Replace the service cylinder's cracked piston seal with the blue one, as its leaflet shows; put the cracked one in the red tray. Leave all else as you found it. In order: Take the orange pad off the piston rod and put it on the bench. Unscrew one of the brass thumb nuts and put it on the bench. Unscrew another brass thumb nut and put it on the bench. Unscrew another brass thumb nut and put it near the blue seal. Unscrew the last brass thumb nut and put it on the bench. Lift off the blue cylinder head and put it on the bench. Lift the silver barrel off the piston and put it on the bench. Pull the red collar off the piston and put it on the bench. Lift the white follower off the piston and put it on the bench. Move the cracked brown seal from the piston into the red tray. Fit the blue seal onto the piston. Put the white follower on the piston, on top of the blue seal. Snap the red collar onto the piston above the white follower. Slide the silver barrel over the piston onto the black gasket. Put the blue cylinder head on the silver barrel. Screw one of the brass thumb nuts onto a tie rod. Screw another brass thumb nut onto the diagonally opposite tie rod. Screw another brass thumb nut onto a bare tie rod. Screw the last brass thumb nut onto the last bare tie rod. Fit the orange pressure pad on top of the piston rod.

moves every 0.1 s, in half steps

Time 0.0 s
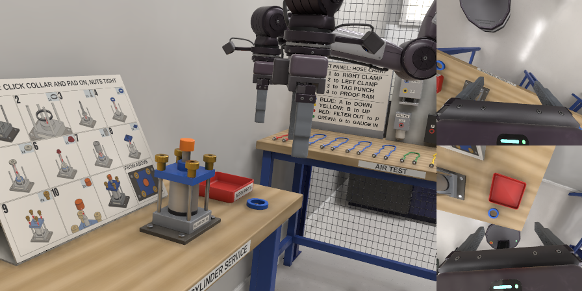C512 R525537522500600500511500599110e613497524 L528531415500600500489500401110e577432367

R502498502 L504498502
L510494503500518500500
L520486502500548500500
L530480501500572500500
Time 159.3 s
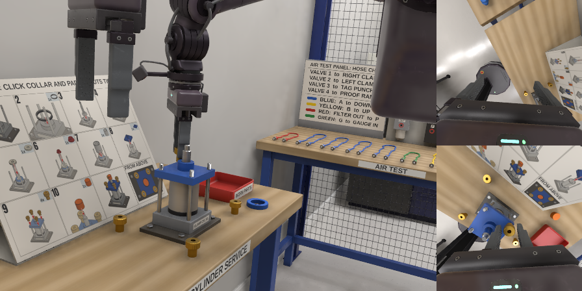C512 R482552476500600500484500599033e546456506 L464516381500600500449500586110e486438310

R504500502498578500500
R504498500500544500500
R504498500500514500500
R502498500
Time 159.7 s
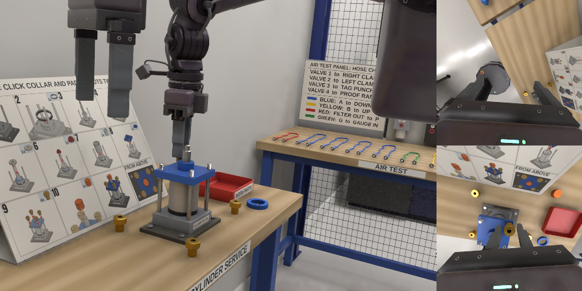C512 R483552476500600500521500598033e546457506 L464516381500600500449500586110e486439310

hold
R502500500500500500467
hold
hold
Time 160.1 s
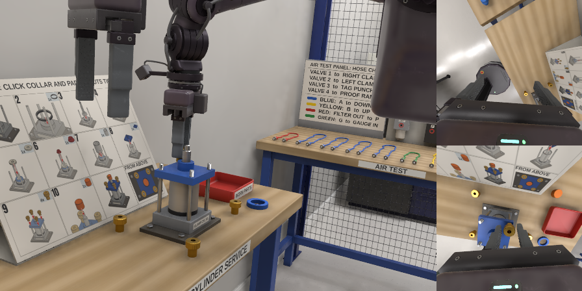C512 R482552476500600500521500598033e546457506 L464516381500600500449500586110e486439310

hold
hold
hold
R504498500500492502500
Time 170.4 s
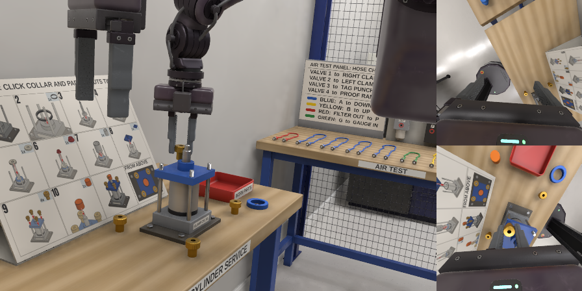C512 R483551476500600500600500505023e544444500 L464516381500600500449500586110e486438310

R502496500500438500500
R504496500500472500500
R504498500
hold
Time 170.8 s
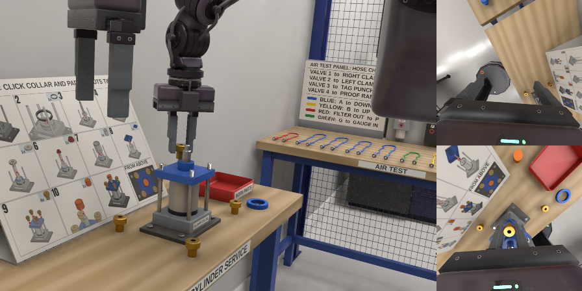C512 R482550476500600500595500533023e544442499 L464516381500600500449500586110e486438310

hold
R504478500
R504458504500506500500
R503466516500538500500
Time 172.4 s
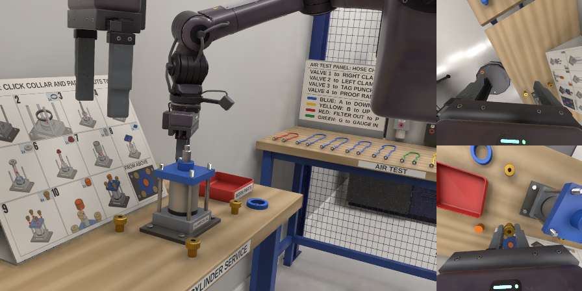C512 R483566495500600500481500402023e549464510 L464516381500600500449500586110e486438310

R503544506500588500500e490542495
R502544502500586500500e489538491
R502542502500582500500
R504534502500568500500
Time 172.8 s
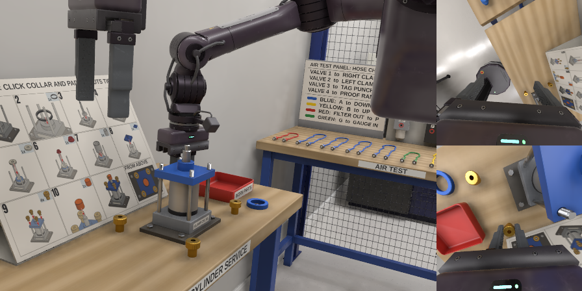C512 R483576496500600500426500433023e548473509 L464516381500600500449500586110e486439310

R502526500500550502500
R502526498500528502500
R504526500
R502516500
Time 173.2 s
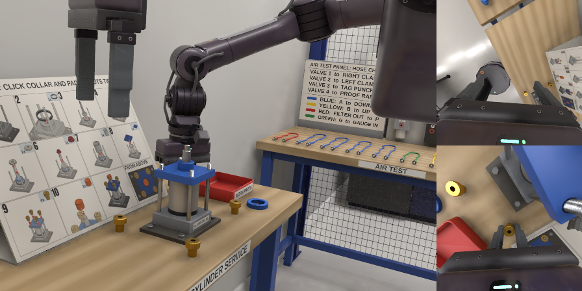C512 R483582496500600500415500447023e548478508 L464516381500600500449500586110e486439310

hold
hold
R504500498500500500540
R504500498500500500540
R504500500500500500540
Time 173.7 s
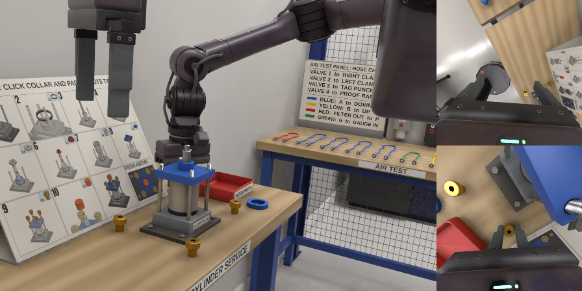C512 R483582496500600500415500447032e548479508 L464516381500600500449500586110e486439310

R504500500500500500540
R502498500500500500540
R502498500500500500540
R502498500500500500537
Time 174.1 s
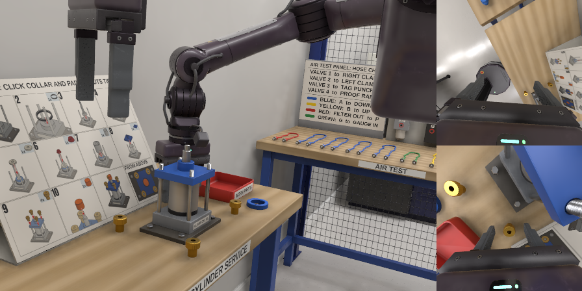C512 R483582496500600500415500447063e548479508 L464516381500600500449500586110e486439310

hold
hold
hold
R504494498
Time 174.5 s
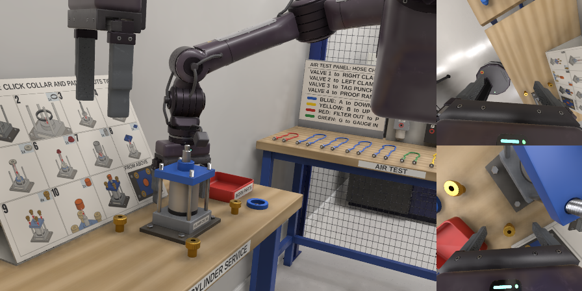C512 R483582496500600500415500447100e548479508 L464516381500600500449500586110e486439310

R504476498
R502452500500498500500
R502426496500488500500
R503406490500478500500e507444507
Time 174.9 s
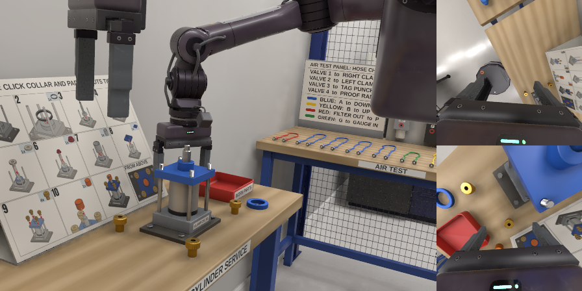C512 R483569495500600500419500442100e550474510 L464516381500600500449500586110e486439310

R504402478500472500500e502428504
R507408465500472500500e495420491
R511420447500472500500e493434487
R512434429500472498500e490444481
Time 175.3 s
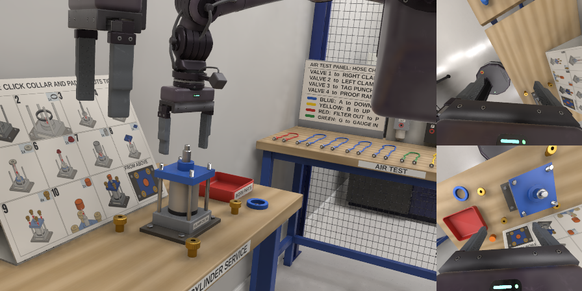C512 R484550485499600500433500425100e550457510 L464516381500600500449500586110e486438310

R512454415498472498500e480450472
R512474411498472500500
R511506423500474500500
R509536443500478500500
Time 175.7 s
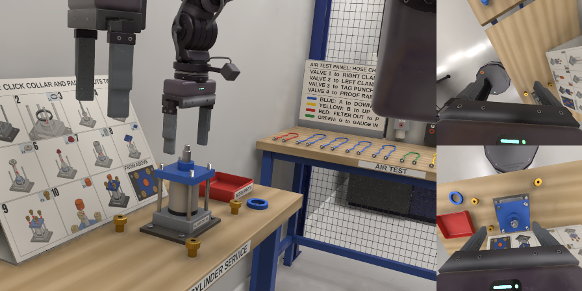C512 R486548467500600500450500413100e546451504 L464516380500600500449500586110e486438310

R507550470
R503550492500496500500
R502540500
R504526502
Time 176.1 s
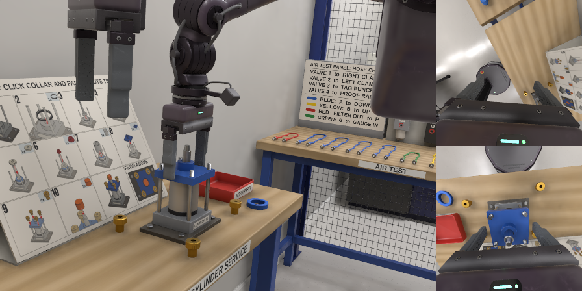C512 R486558465500600500453500412100e542456502 L464516381500600500449500586110e486438311

R504512500
hold
R502498500
hold
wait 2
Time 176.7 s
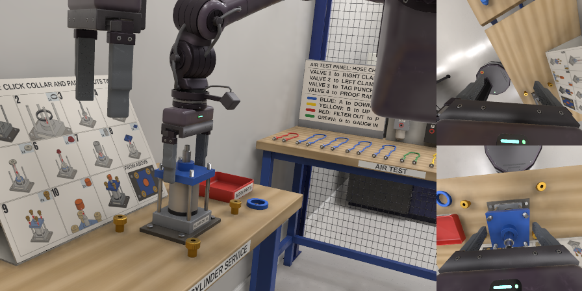C512 R486559465500600500453500412100e542457502 L464516381500600500449500586110e486438310

R502498502500500500460
R504498500500500500460
R504498500500500500460
hold
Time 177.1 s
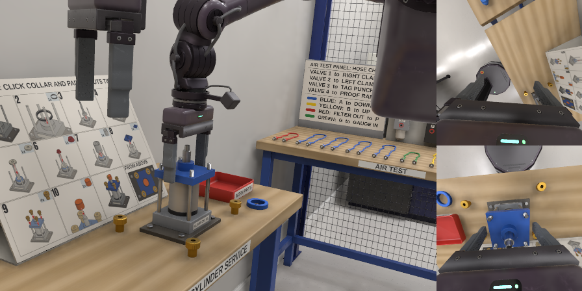C512 R486559465500600500453500412099e542457502 L464516381500600500449500586110e486438310

hold
R502500500500500502460
R502500500500500502490
R502500500498500500490
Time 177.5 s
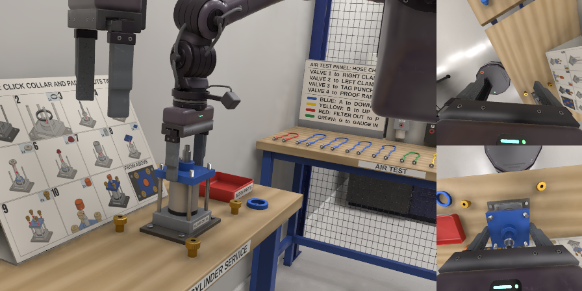C512 R486559465500600500453500412083e542457502 L464516381500600500449500586110e486438310

R502500500498500500490
hold
hold
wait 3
R502468500
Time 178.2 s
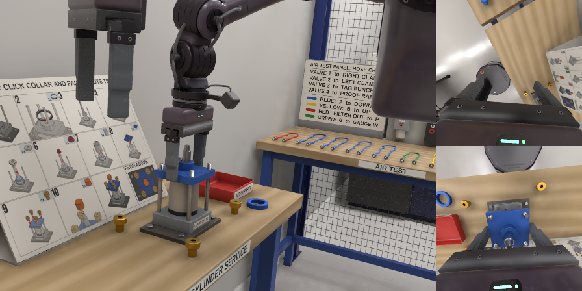C512 R486558465500600500453500412083e542457502 L464516381500600500449500586110e486438310

R502436500
R504418500
R502418496502496500500
R490430477502474500500e490452473
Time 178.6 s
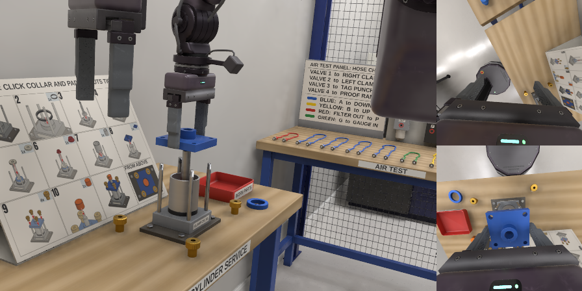C512 R486543465500600500454500411083e545450503 L464516381500600500449500586110e486438310

R478450450500450500500e473444445
R468482431500440500500e458464432
R463512422500438500500
R463536424500436500500
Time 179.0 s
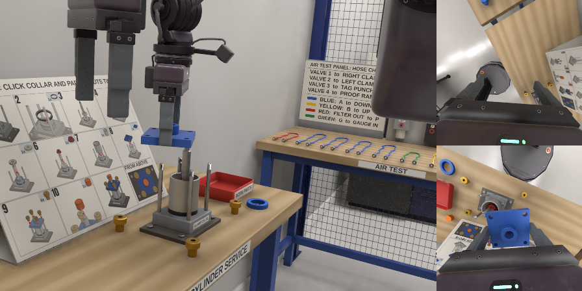C512 R479539451500600500496500400083e537442490 L464516380500600500449500586110e486438310

R468552433500436502500
R475566446500436502500
R484578458500438502500
R489586471498438502500
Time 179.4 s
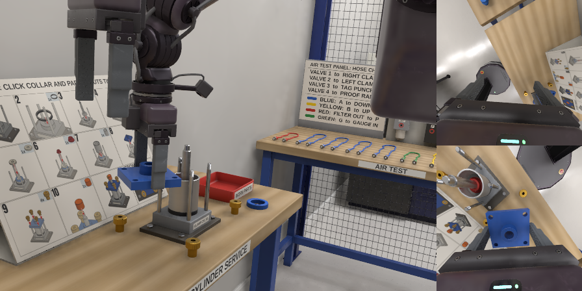C512 R472554438500600500544500410083e527449476 L464516381500600500449500586110e486438311

R492588481500436502500e475558464
R495586488500440502500e480574474
R499582492500444500500e485582487
R502568498500454500500e491570489
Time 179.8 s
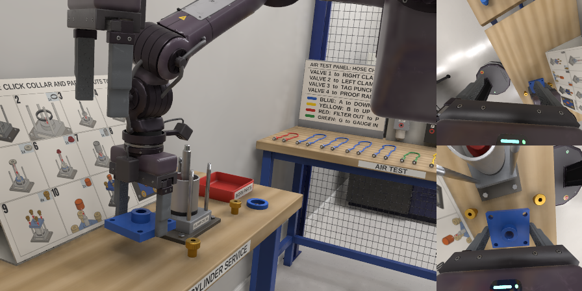C512 R470576434500600500582500443083e523464471 L464516381500600500449500586110e486438311

R504552500500466502500e497550492
R504538500500482502500e499542494
R504528500500494500500e501540494
R504514502
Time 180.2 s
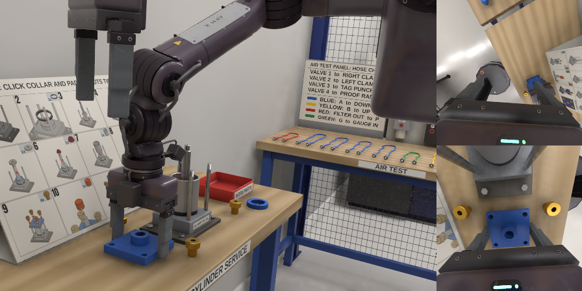C512 R470584434500600500588500453083e523474470 L464516381500600500449500586110e486438311

hold
R502498502
hold
R504500500500500500517
hold
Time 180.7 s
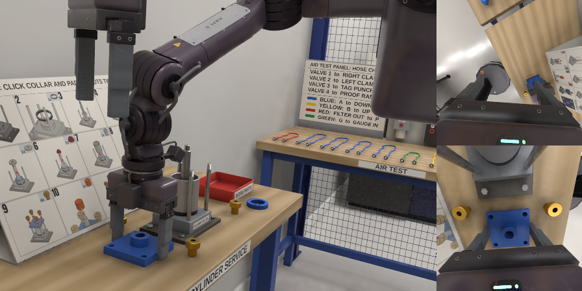C512 R470584434500600500588500453083e523474470 L464516381500600500449500586110e486438311

hold
hold
R502494500
R504478500
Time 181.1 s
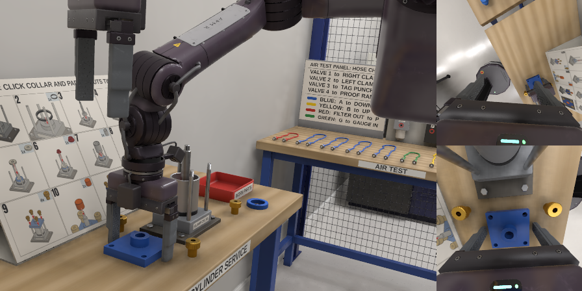C512 R470584434500600500588500453100e523474470 L464516381500600500449500586110e486438311

R504456500500504500500
R504426504500530500500
R505402507500556500500
R509394513500568500500
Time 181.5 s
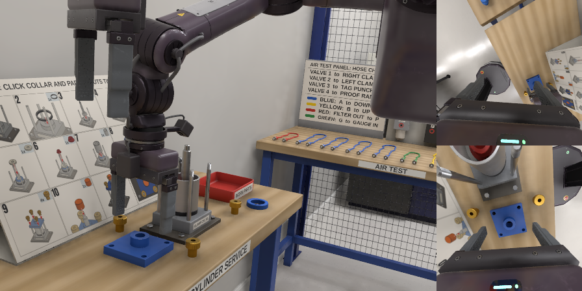C512 R470569435500600500576500435100e524467475 L464516380500600500449500586110e486438311

R514394519500570500500e517450536
R519396532498570500500e523434536
R526404546500570500500e531428539
R536424564500570498500e540434546
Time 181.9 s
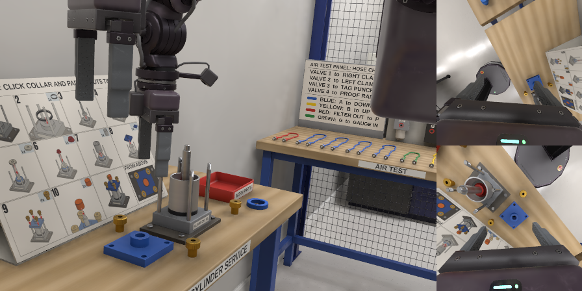C512 R474546442499600500532500405100e530453485 L464516381500600500449500586110e486438311

R545448580498570498500e549450557
R548478591498570500500e555470563
R548508589500568500500
R536544565500564498500
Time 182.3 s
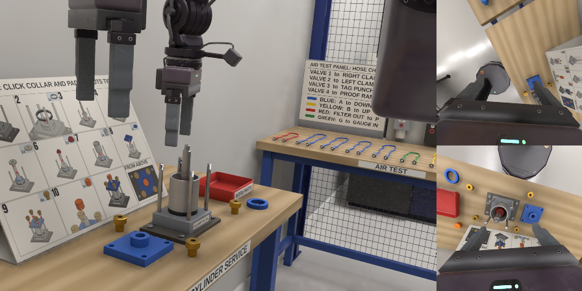C512 R483541460499600500479499402100e543446499 L465516381500600500449500586110e486438311

R521570538500556498500
R509568515500534500500
R504554502
R502546500
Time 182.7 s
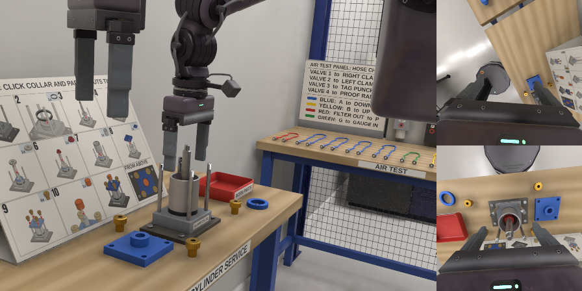C512 R486554465500600499453499412100e543455503 L464516381500600500449500586110e486438310

R504542500
R504532500
R502522502
R502510500
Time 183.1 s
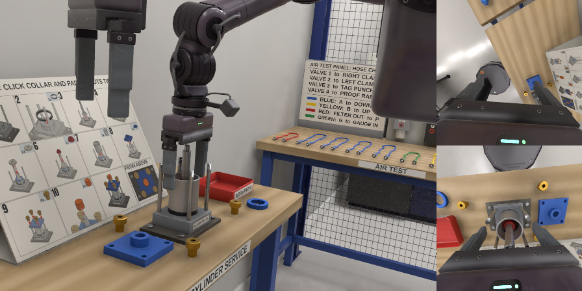C512 R486562465500600500453499412100e542460502 L464516381500600500449500586110e486438310

hold
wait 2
R504498500500500500460
R504500500500500500460
R502500500500500500460
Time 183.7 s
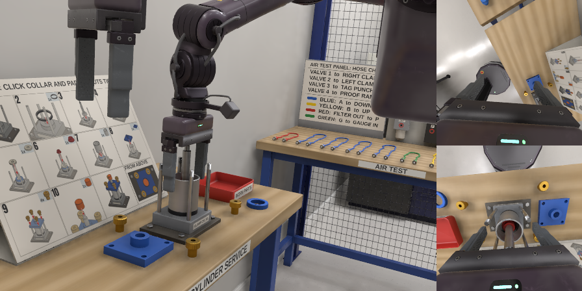C512 R486563465500600500453500412100e541460502 L464516381500600500449500586110e486438310

hold
hold
R504498502500500500460
R504498502500500500460
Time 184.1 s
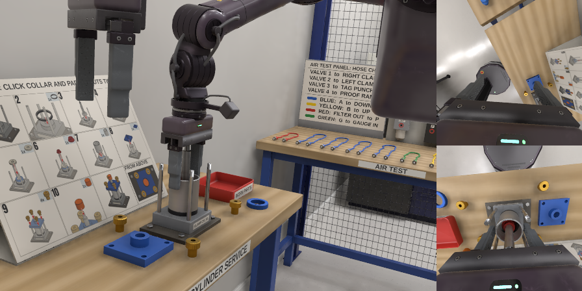C512 R486563465500600500453500412060e541460502 L464516381500600500449500586110e486438310

R502498500500500500460
R502498500500500500460
R502498500500500500460
R504498500500500500490
R504498500500500500490
